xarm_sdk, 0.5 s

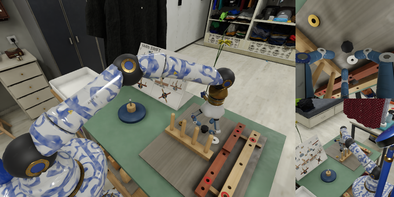R 616 -239 888, -1 0 -100, 40 -91 -1, 51, tips 0 -34 134, 29 17 134, -29 17 134. Base. Camera 127 -372 1419, 54 56 -63, 70 -72 -4
arm.set_servo_cartesian([616.1, -239.3, 888.5, -179.6, 0.4, 23.9])
arm.set_gripper_position(307)
arm.move_thumb(0.0, -33.8, 134.4)
arm.move_index(29.2, 16.6, 134.5)
arm.move_middle(-29.2, 16.9, 134.2)
base.move(0.0, 0.0, 0.0)

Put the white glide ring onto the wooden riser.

arm.set_servo_cartesian([606.9, -272.3, 871.2, -180.0, 0.2, 12.3])
arm.set_gripper_position(308)
arm.move_thumb(0.0, -33.5, 135.1)
arm.move_index(29.1, 16.9, 134.3)
arm.move_middle(-29.1, 16.9, 134.2)
base.move(0.2, 0.0, 0.0)
